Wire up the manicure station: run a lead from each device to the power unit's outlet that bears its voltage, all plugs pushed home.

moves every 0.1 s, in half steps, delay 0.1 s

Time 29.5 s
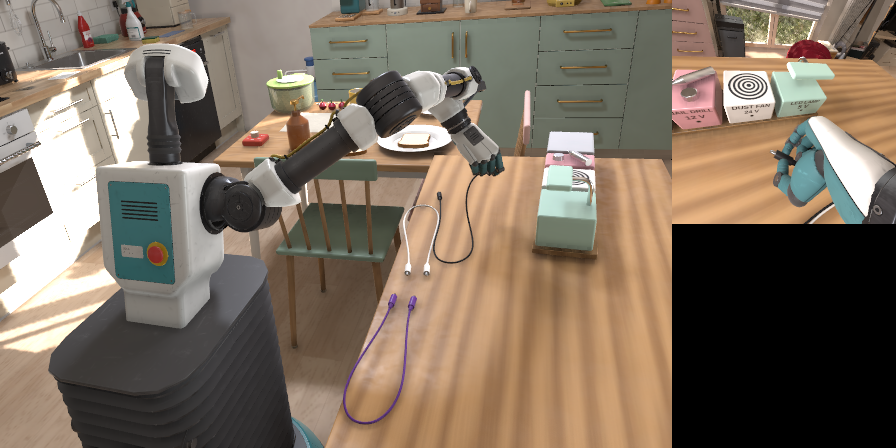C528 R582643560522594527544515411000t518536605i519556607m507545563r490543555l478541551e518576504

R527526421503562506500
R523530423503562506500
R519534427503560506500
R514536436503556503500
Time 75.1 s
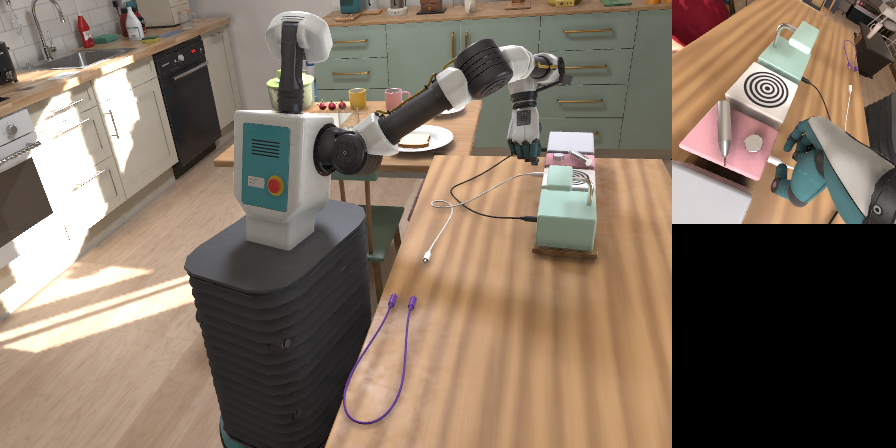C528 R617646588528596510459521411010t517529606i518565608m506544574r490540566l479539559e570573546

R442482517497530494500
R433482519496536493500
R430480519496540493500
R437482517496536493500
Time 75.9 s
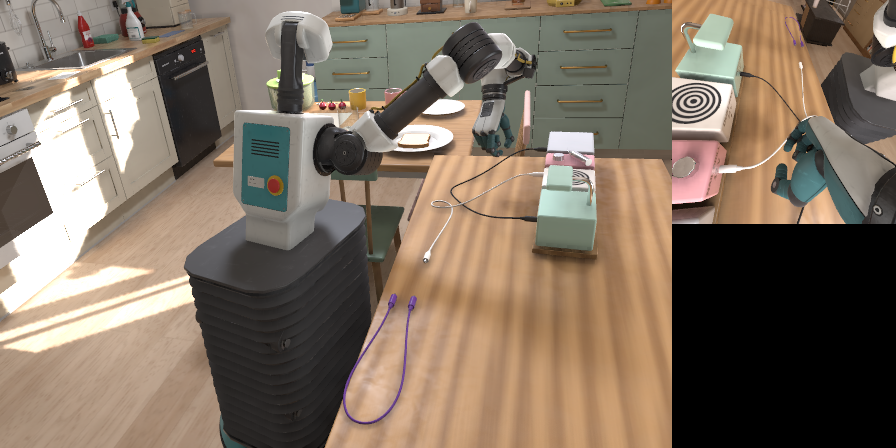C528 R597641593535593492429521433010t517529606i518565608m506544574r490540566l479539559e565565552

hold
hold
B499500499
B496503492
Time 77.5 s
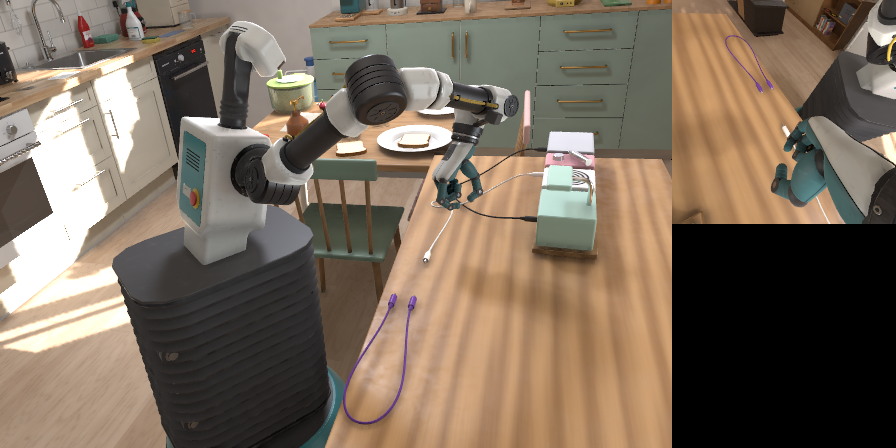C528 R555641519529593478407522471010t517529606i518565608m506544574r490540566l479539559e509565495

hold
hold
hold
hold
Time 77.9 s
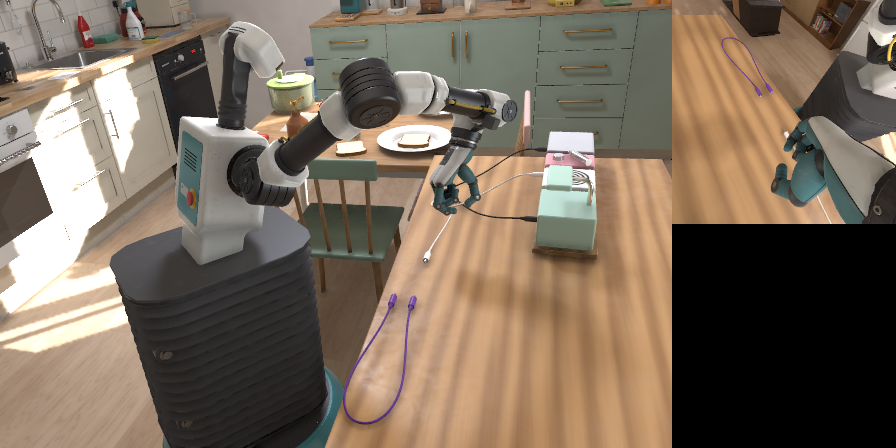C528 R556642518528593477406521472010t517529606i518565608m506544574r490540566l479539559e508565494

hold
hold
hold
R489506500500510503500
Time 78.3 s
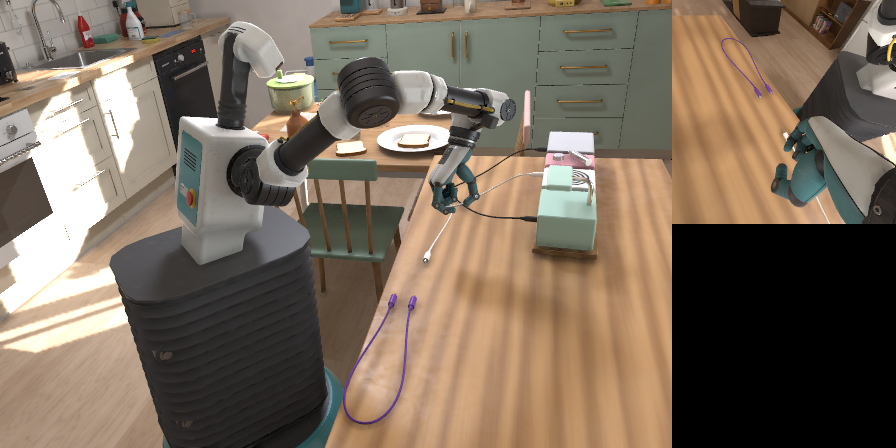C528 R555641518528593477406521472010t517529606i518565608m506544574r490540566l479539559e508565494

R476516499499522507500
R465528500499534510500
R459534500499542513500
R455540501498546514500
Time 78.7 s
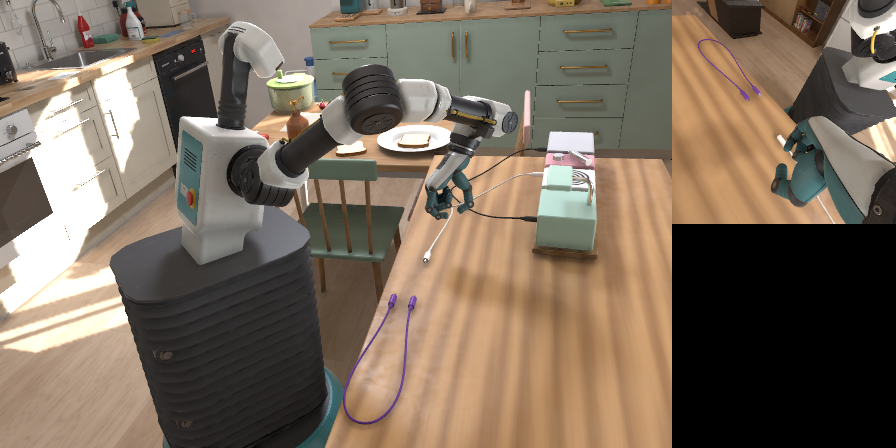C528 R549647518517595472402515491010t517529606i518565608m506544574r490540566l479539559e510570491

R455540501496546516500
R458538501496544516500
R465532502498540514500
R470528502499534510500
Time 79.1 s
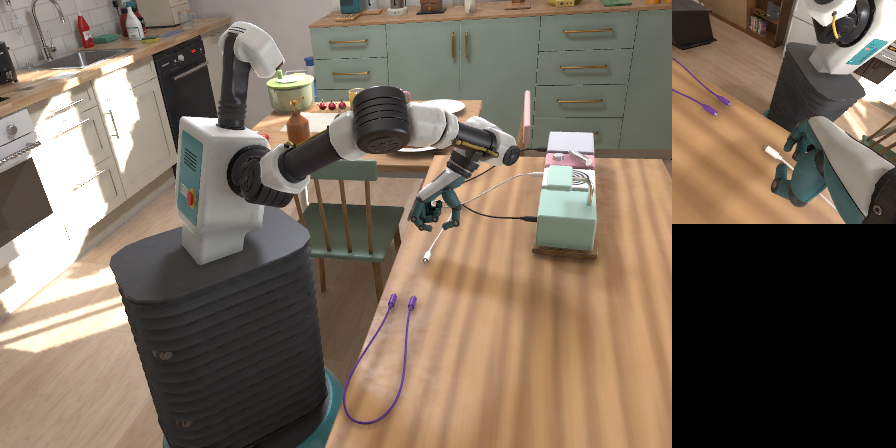C528 R540655518498595468402505521010t517529606i518565608m506544574r490540566l479539559e513578486

R476522502499528507500
R482514502499520507500
R487508502500514506500
R493504502500508503500
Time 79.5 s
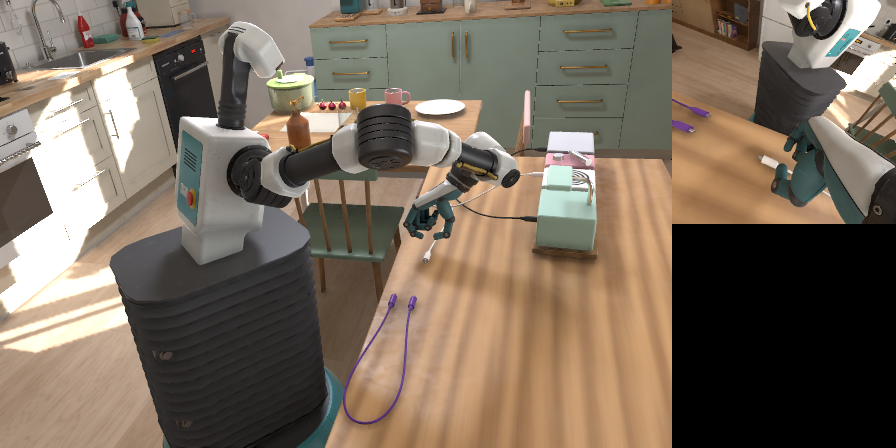C528 R537659518488594468407500536010t517529606i518565608m506544574r490540566l479539559e513583483

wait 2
R497496500
hold
R494502495500498500500
R491512483500496500500
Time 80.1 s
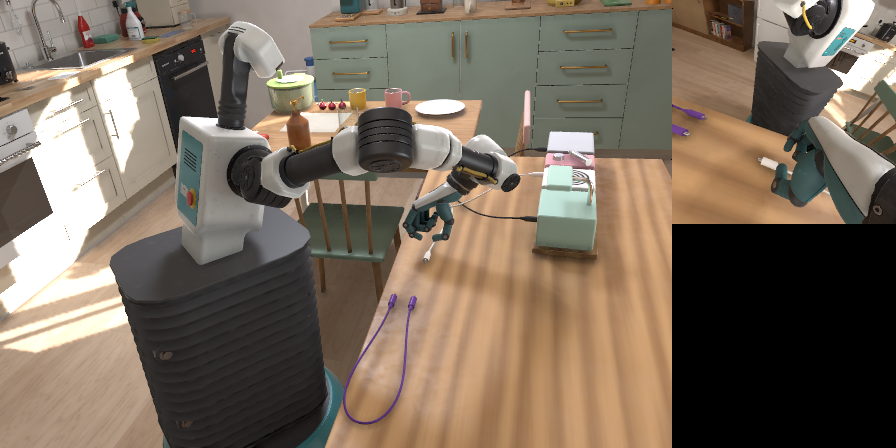C528 R536659518487594468407500537010t517529606i518565608m506544574r490540566l479539559e513584482

R491522478500494500500
R492528482
R495528490499496499500
R496528496
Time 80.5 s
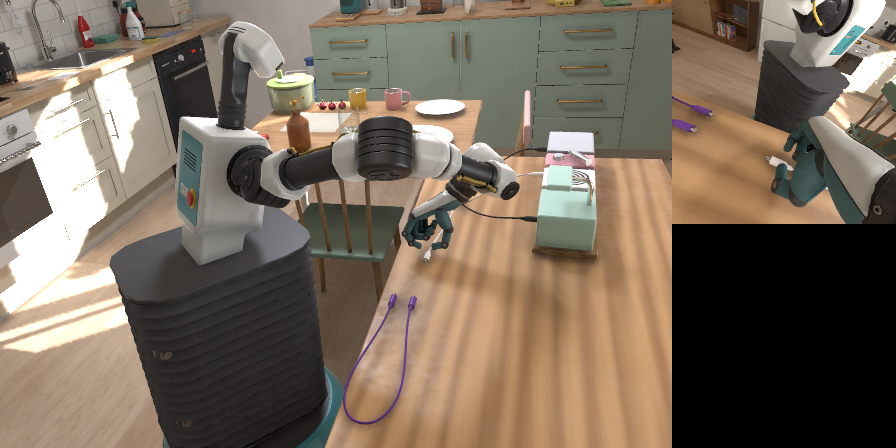C528 R535664514488594468406500534010t517529606i518565608m506544574r490540566l479539559e513587479

R497520500
R496514502
R497508500
R497502500
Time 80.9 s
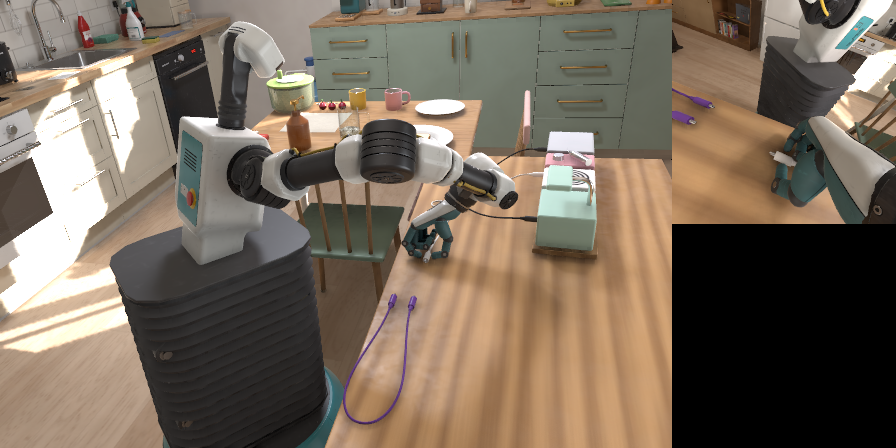C528 R535669514489594467406500533010t517529606i518565608m506544574r490540566l479539559e514588480

hold
hold
R497496500t500505500i500495500
R497494500
Ri500495500
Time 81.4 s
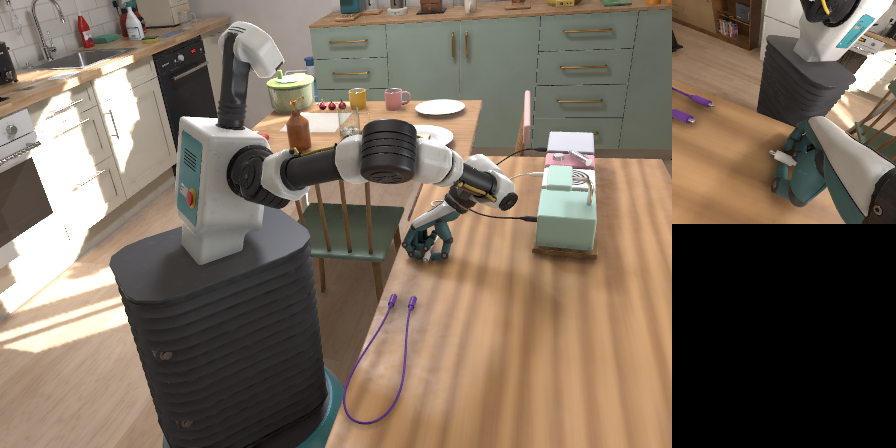C528 R535669514489594467406500533006t517532606i518562608m506544574r490540566l479539559e514588480

R496494502i501495500
Rt500501500i501495500
Rt501501499i501496498
Rt502511493i502490492m500500497r500500498l500500498
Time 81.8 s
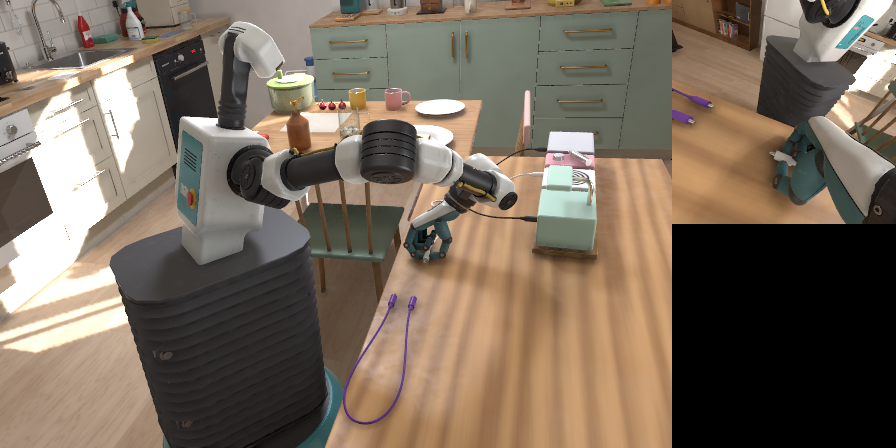C528 R535669514489594467406500533002t517533607i519558609m506544574r490540566l479539559e514588480

Rt503519488i504483487r500500497
Rt503520487i504482487m500500497l501500497
Rt502521487i504480487m500500497r500500497
R497494500t502521488m500500497r500500497l501500498
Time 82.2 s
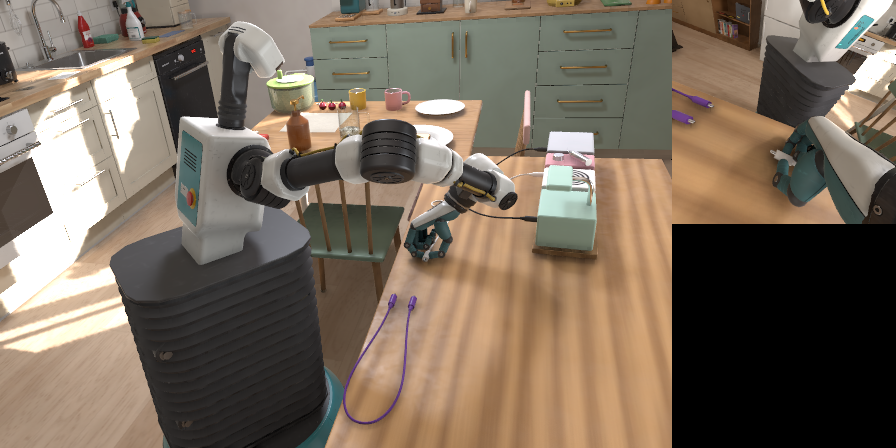C528 R535669514489594467406500533000t519535605i519557607m506544571r490540563l479539557e514588480

R497476500m500500497l500500498
R497454500t502521487i504480486m500500497r500500497l500500498
R499430499500496497500
R501414499500490494500m500500497r500501497l500501498
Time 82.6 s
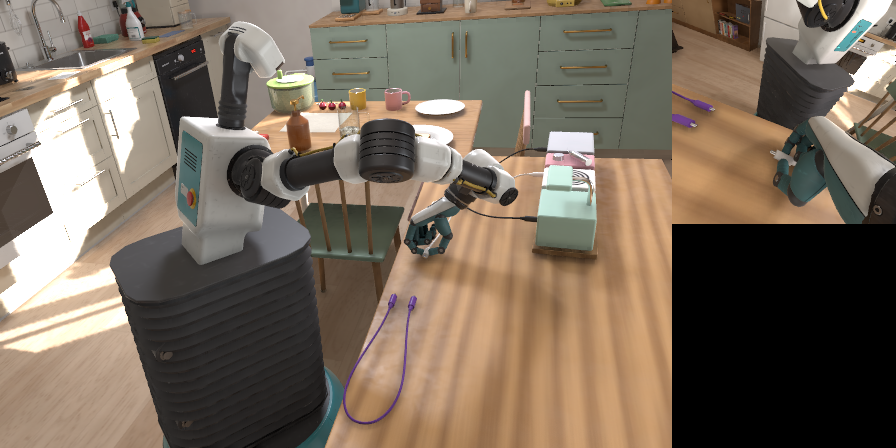C528 R535663514489594467406500533000t518536606i519556608m507544567r490540559l479539554e512586478

R507410493495480490500
R512418487491472486500
R515436481490468485500m500501498r499501499l500501498
R515456476490470488500
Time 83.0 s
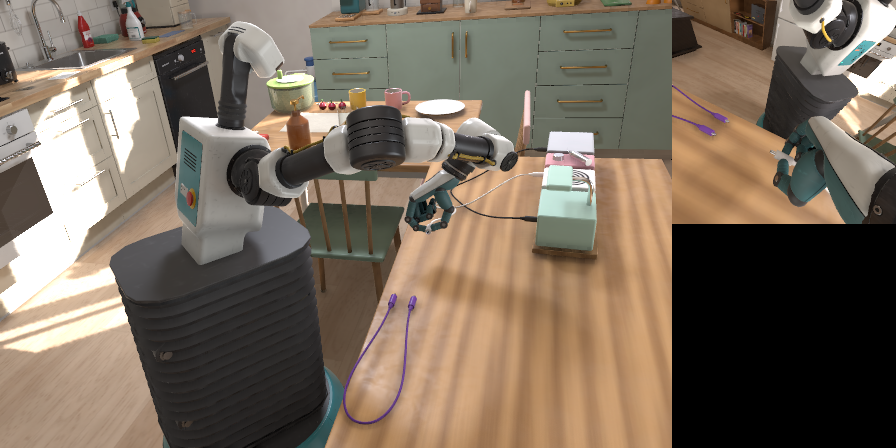C528 R538647512501593464402509519000t518536606i519556608m507544564r490541557l479540552e508577480

R512472476490474490500
R509480479490480493500r500502499
R504486487494488497500
hold
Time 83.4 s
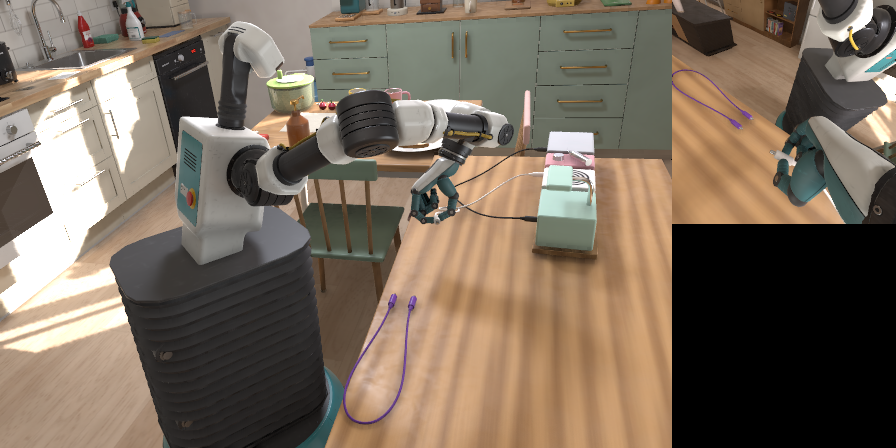C528 R541642507513590459401515502000t518536606i519556608m507545563r490543556l478541551e506574480

hold
R499498501499500499500
hold
hold
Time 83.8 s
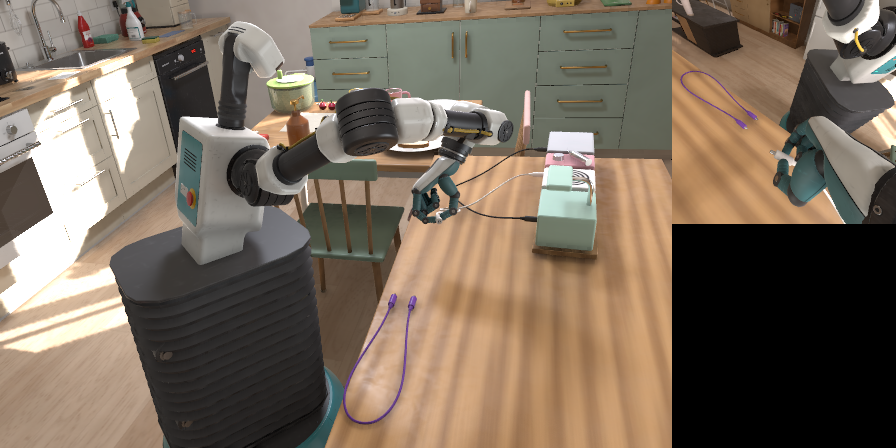C528 R541642507514590458401515501000t518536606i519556608m507545563r490543556l478541551e506574481

B500500501
B503498508
B508494519
R499498501 B513490533
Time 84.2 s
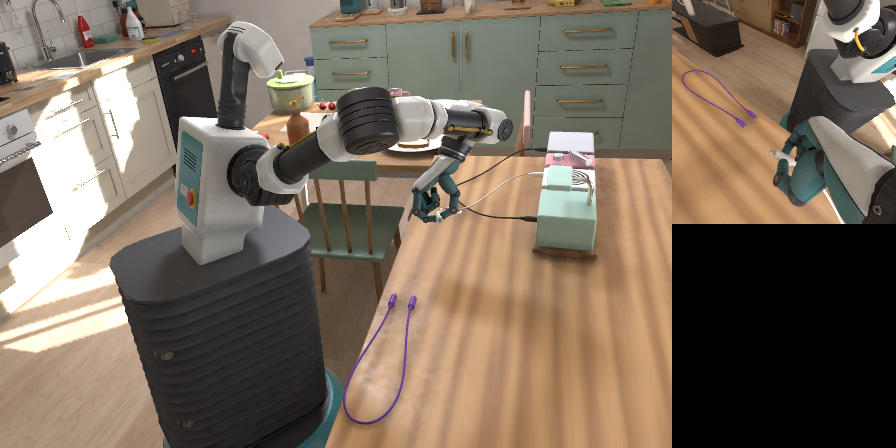C528 R543642510515590459401516498000t518536606i519556608m507545563r490543556l478541551e509574483

B518487546
B523485557
B527483566
B530481573
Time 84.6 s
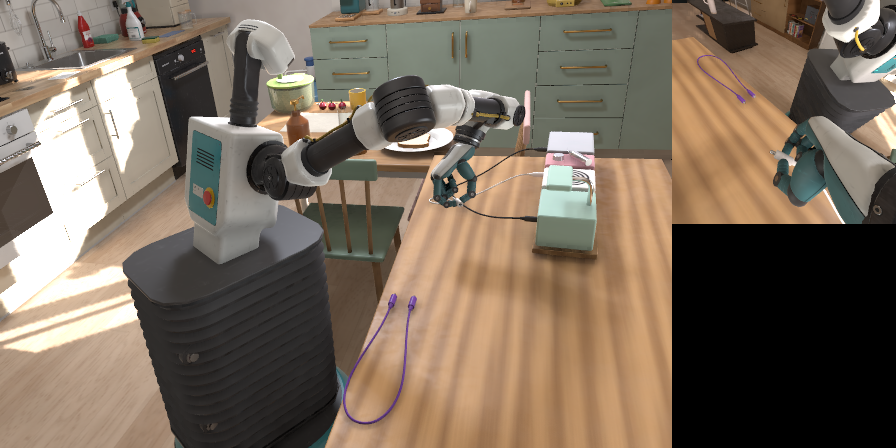C528 R560642531521590462403515483000t518536606i519556608m507545563r490543556l478541551e530574499

B531480577
B532480579
B532480580
B530481576
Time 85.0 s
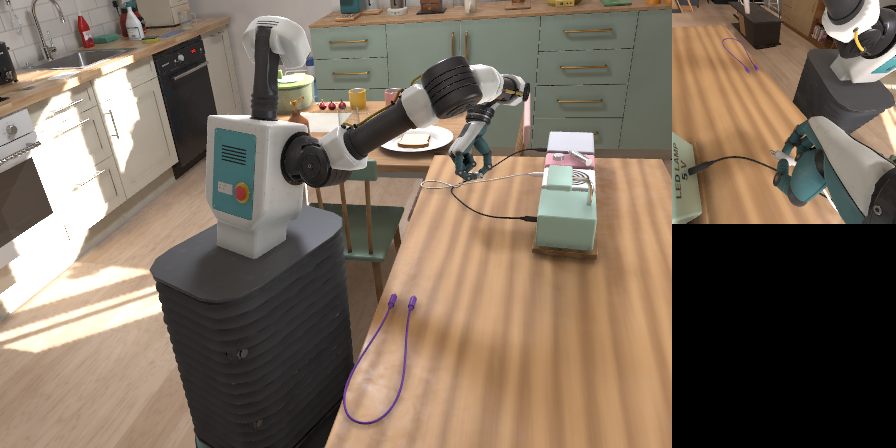C528 R576642566529590467409515462000t518536606i519556608m507545563r490543556l478541551e554574528

B528482570
B524484562
B521486553
B516489541
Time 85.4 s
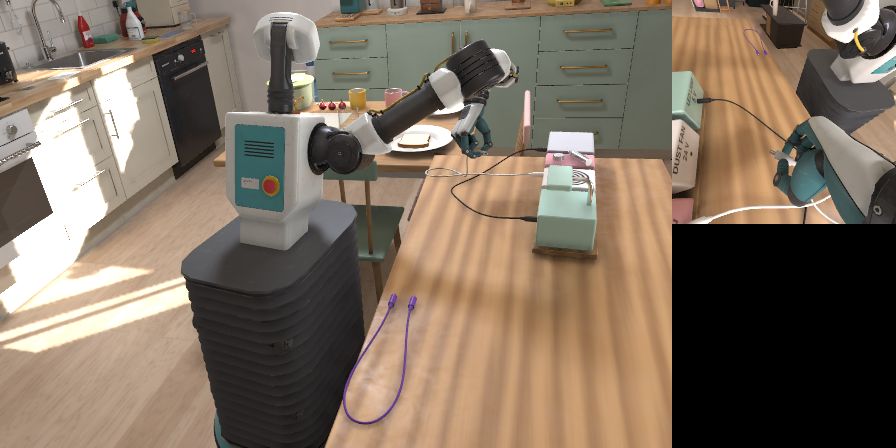C528 R584642597534590473417515446000t518536606i519556608m507545563r490543556l478541551e569574555

B511493528
B505497514
hold
hold
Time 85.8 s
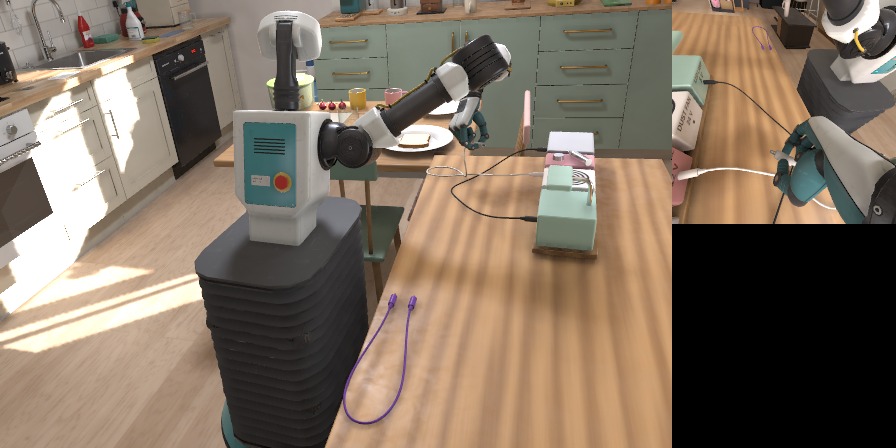C528 R584642606536590475421515441000t518536606i519556608m507545563r490543556l478541551e572574563

hold
hold
hold
hold
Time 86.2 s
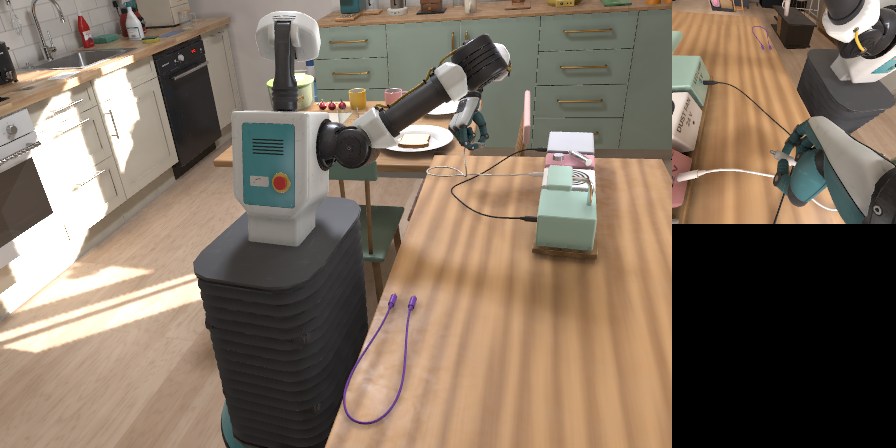C528 R585642606536590475420515441000t518536606i519556608m507545563r490543556l478541551e572574563

hold
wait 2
R521502501501492501500
R547506503503484503500
R577512509504476504500
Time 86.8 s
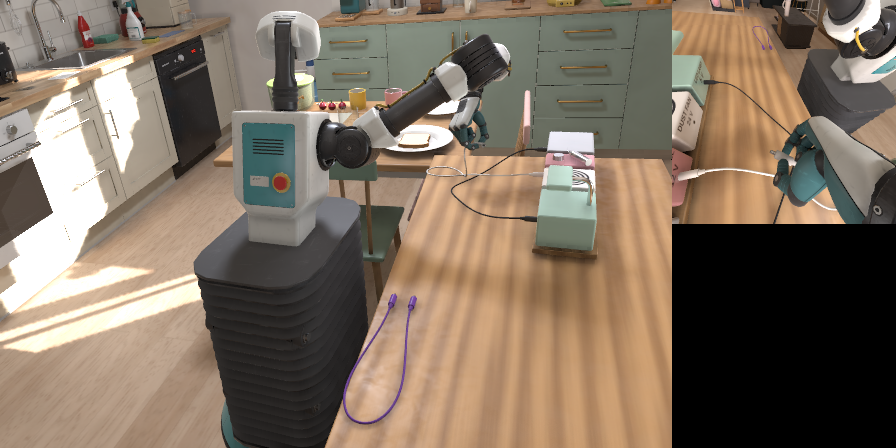C528 R587643606536590477422515439000t518536606i519556608m507545563r490543556l478541551e573575564

R592514516506468503500
R603518525509462503500
R604524532510458504500
R590532536511460505500
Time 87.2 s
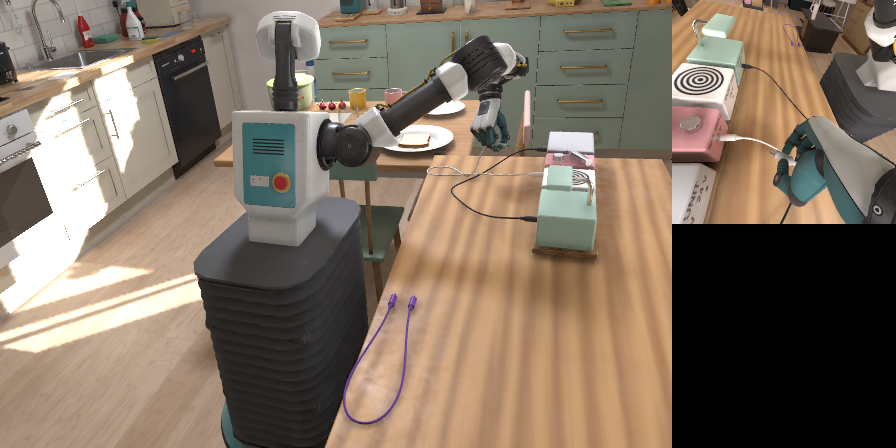C528 R606647610537592489437516424000t518536606i519556608m507545563r490543556l478541551e573576571

R576536536511462505500
R558538532510468504500
R542536529507472504500
R525530521506480503500
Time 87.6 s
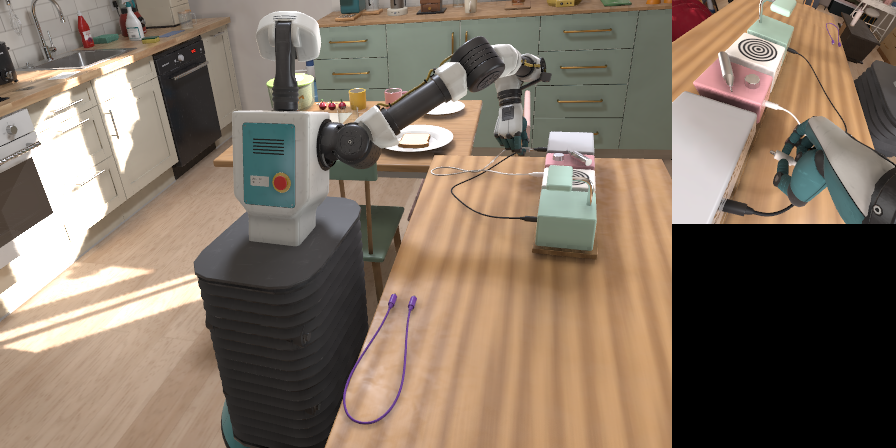C528 R621655617534594503455519413000t518536606i519556608m507545563r490543556l478541551e574579579

R515522514506486503500
R507510507504492501500i505480485
hold
hold
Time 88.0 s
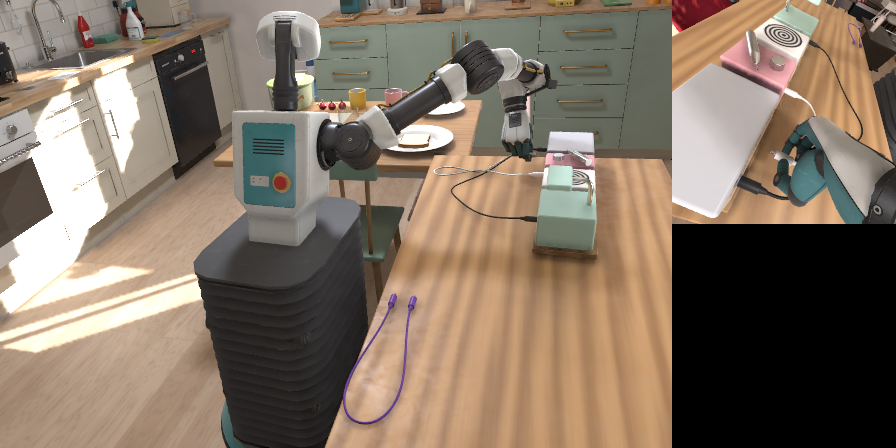C528 R624659620531595509463521410000t518536606i519556608m507545563r490543556l478541551e575581580

hold
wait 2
R504496496499498499500
R511496491498498496500
R514496491498498496500
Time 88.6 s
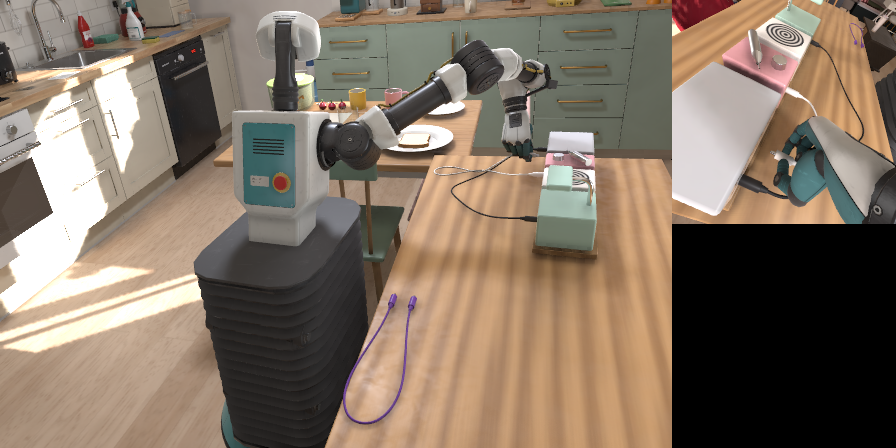C528 R625659620532594509464521409000t518536606i519556608m507545563r490543556l478541551e575581580

R514496491
R511494494499498499500
R508496494
R507496496
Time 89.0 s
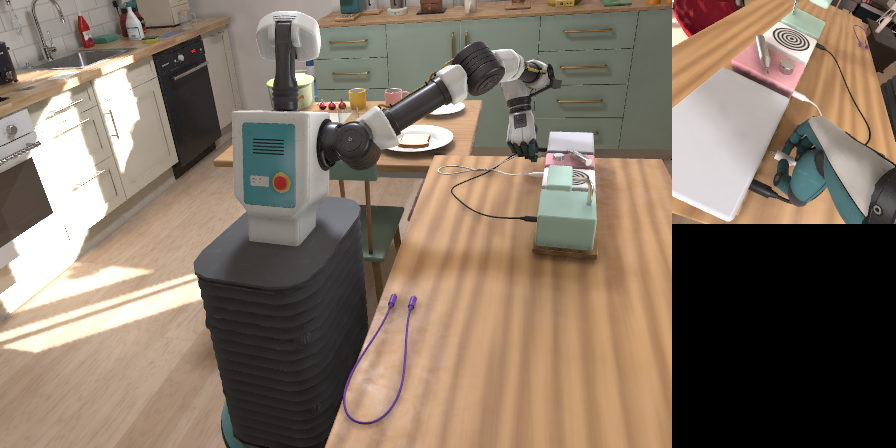C528 R628659618533594508465521409000t518536606i519556608m507545563r490543556l478541551e575582580

R505496494
R504496496500502500500
R506494497
hold
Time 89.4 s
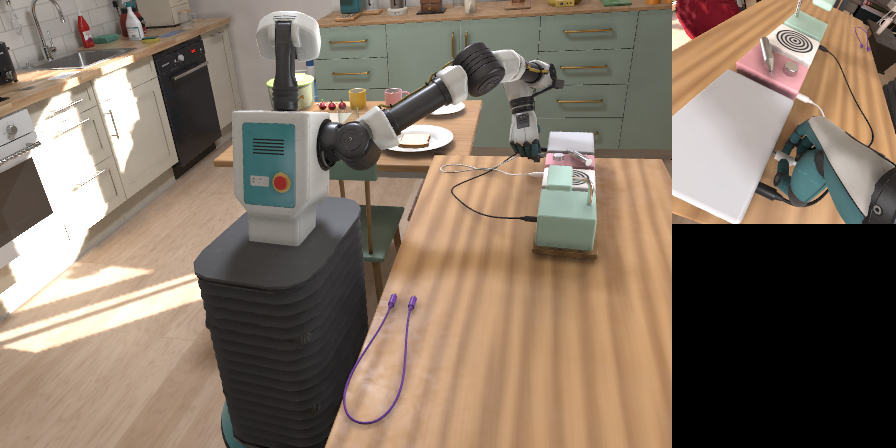C528 R629659618533594508464520409000t517536606i519557608m507545563r490543556l478541551e576582581

R503494497501502499500
hold
hold
hold
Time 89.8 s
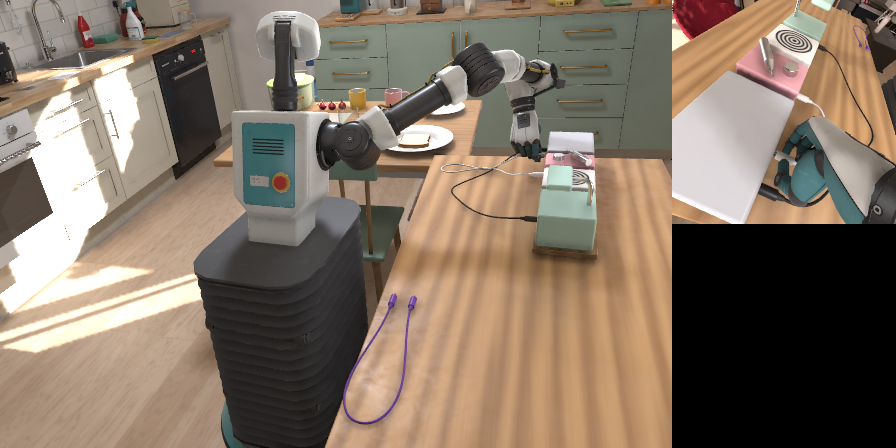C528 R629659618533594508464521409000t517536606i519557608m507545563r490543556l478541551e576582581

hold
R506496497500502500500
R508496497500504500500
R508494497
R507494498501504499500
R508496497
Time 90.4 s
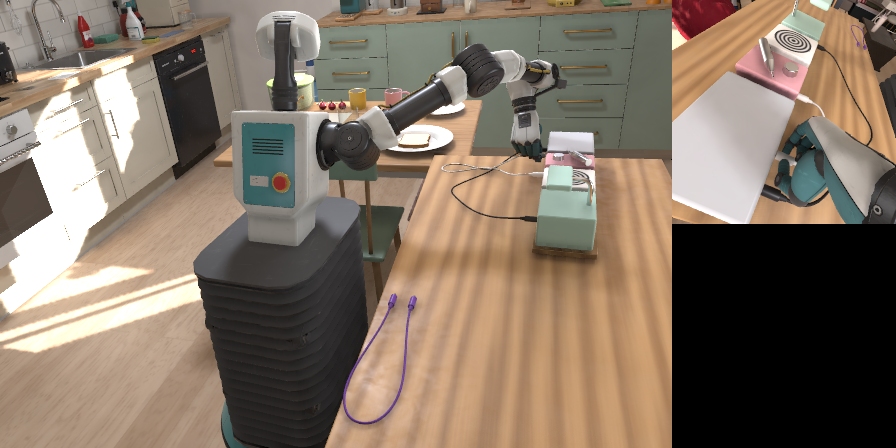C528 R630659618533594507462520410000t516536605i518557608m507545563r490543556l478541551e576583582

hold
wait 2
R508496497
hold
Rt506520488i505479484
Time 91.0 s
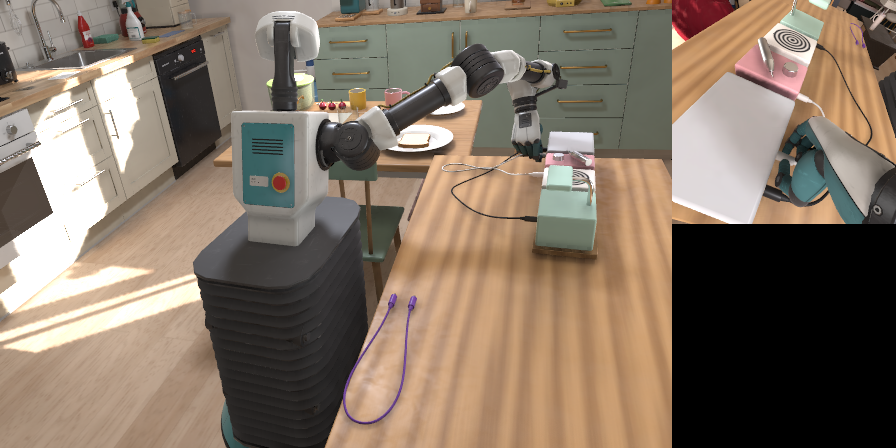C528 R630659618533594507461520410000t516536605i518557608m507545563r490543556l478541551e576583582

hold
hold
R507494496
hold
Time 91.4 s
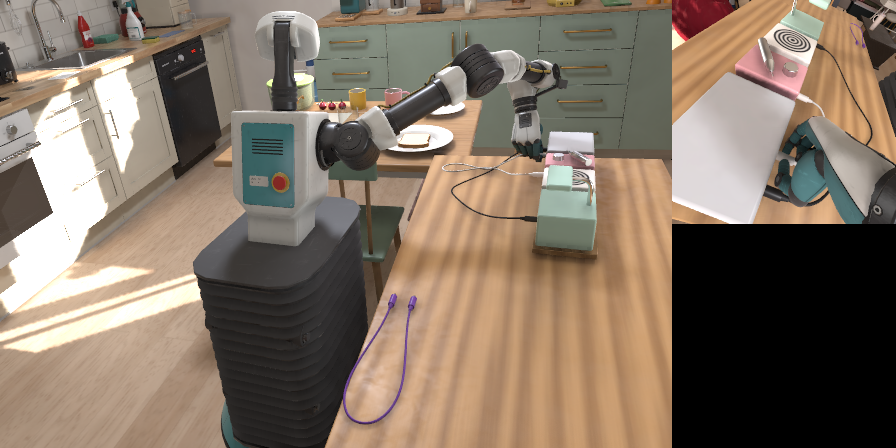C528 R630659618533594507461520410000t516536605i519557608m507545563r490543556l478541551e576583582

R508492494
R508492497
hold
R508496497
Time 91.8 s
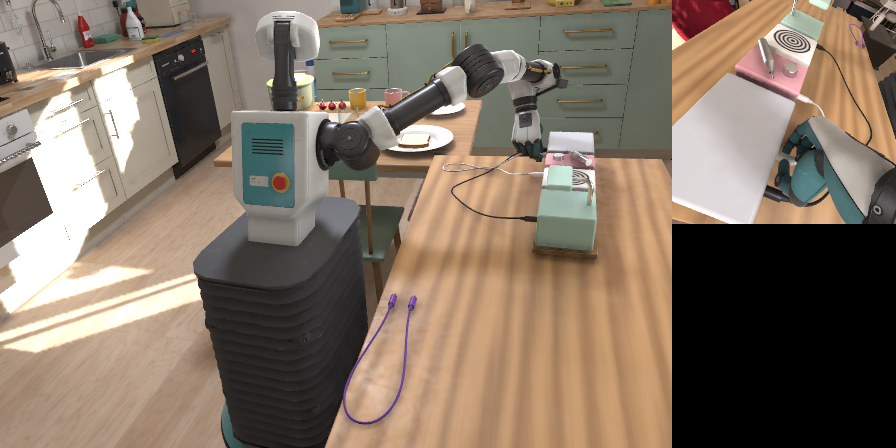C528 R630659617533594507461520410000t516536605i518557608m507545563r490543556l478541551e576583582

hold
R507498496
hold
R508498497
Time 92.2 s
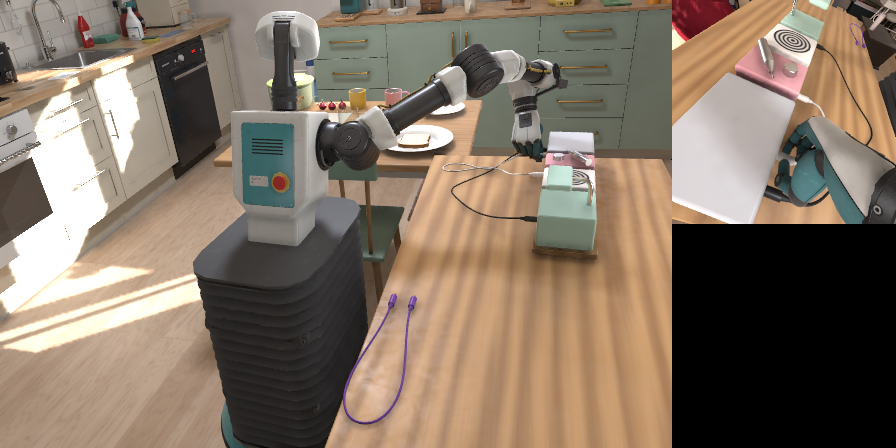C528 R630659617534594507461521410000t516536605i519557608m507545563r490543556l478541551e576583582

hold
R508496497
R506494497
hold
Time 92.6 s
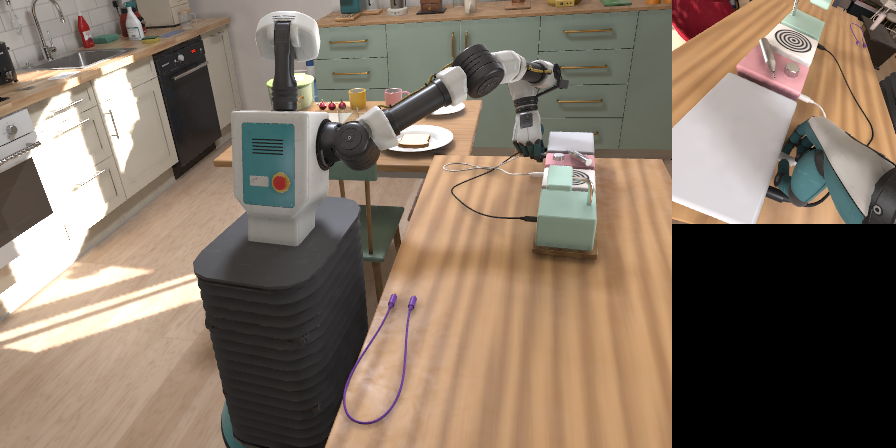C528 R631659617534594507461521410000t517536605i519557608m507545563r490543556l478541551e576584582

hold
R507494496
R508494494
hold
hold
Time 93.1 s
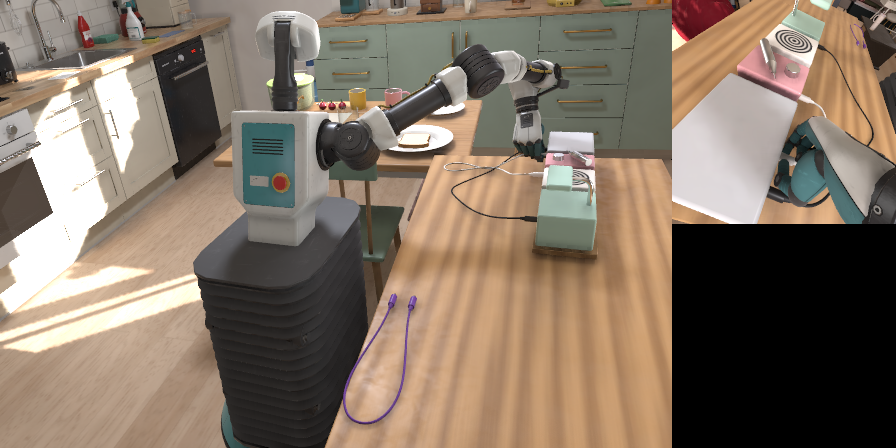C528 R631659617533594507461520410000t517536605i519557608m507545563r490543556l478541551e576584582

R501494499
R496494499
R492496500
R490496502
hold
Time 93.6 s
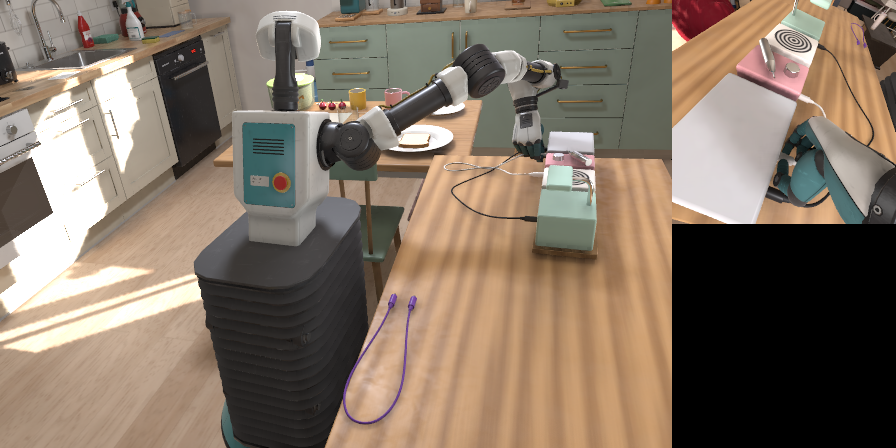C528 R631659617534594507461521410000t518535606i519556607m507545563r490543556l478541551e576583581

hold
R493494499
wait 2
Rt501511494i502489493
R493492499t499500500i500499500
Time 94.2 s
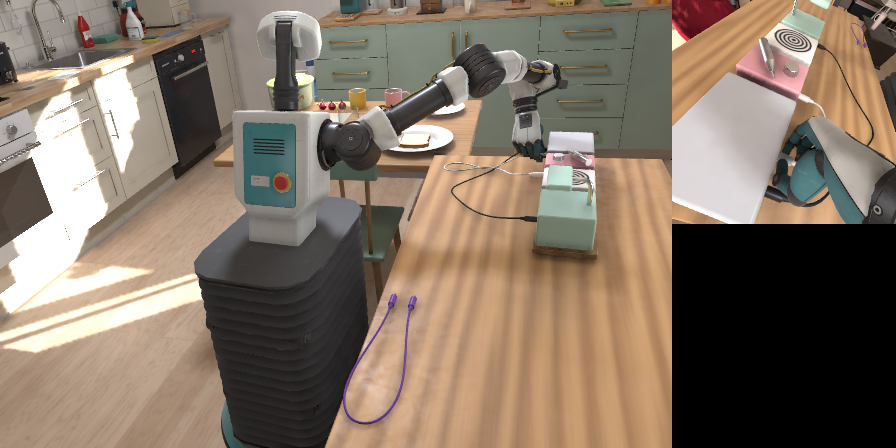C528 R631659617534594507461521410000t519535606i520556608m507545563r490543556l478541551e576583581

R496492499t500498500i499502500
R497490500t500495501i497503499
R497488500t499493501i498507499m500499503r500499502l500499501
R496482499t499496500i498507499m500499506r500498505l500498505
